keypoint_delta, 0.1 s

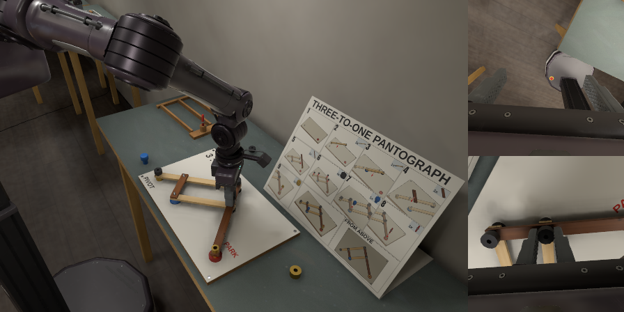R -15 647 687, 0 100 0, -23 0 -97, 22. L -565 350 1271, 0 100 0, 79 0 -61, 110. Base. Camera 704, -1 60 80, 100 1 0

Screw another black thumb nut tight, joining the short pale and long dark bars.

R500501500503500514497500484 L500500500 B500500500
